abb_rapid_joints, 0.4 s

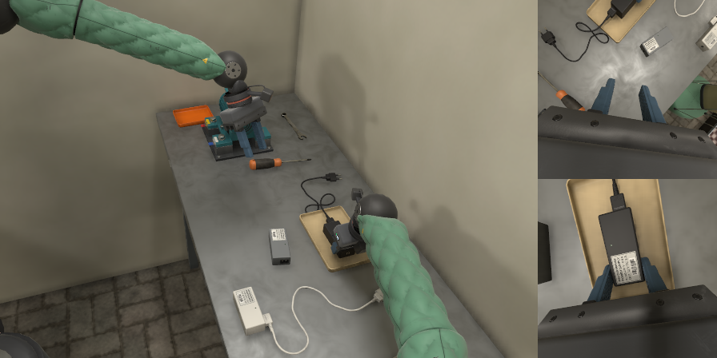R joints 96 76 -104 103 -82 59 -21, 763 -513 873, 28 28 -92, 71 -70 0, 45. L joints 123 2 -128 78 -22 53 -63, 818 -230 1046, -12 -41 -90, -96 27 0, 40. Torso joints 587. Camera -8 -636 1712, 70 31 -64, 43 -90 4
T_ROB_R: MoveAbsJ [96.1,75.7,-104.0,102.8,-82.5,59.4,-21.3], vmax, fine, tool0;
T_ROB_R: g_MoveTo 44.7;
T_ROB_L: MoveAbsJ [122.7,2.1,-128.5,77.7,-22.1,52.8,-63.0], vmax, fine, tool0;
T_ROB_L: g_MoveTo 40.3;
Set_torso [587.1];

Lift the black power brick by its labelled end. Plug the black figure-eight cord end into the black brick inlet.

T_ROB_R: MoveAbsJ [96.0,75.6,-104.0,102.7,-82.4,59.3,-21.3], vmax, fine, tool0;
T_ROB_R: g_MoveTo 64.7;
